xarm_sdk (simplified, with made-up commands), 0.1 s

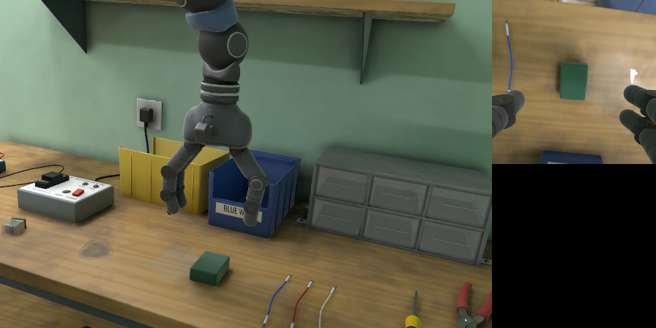R 586 51 131, 0 0 -100, -75 67 0, 109, tips 0 -67 177, 15 65 178, -15 65 178. Camera 345 -556 406, 42 86 -29, 91 -42 8
arm.set_servo_cartesian([586.1, 50.8, 131.3, 180.0, 0.0, -131.7])
arm.set_gripper_position(609)
arm.move_thumb(0.0, -66.6, 176.7)
arm.move_index(15.2, 65.1, 178.4)
arm.move_middle(-15.2, 65.1, 178.5)

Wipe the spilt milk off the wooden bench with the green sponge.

finish()
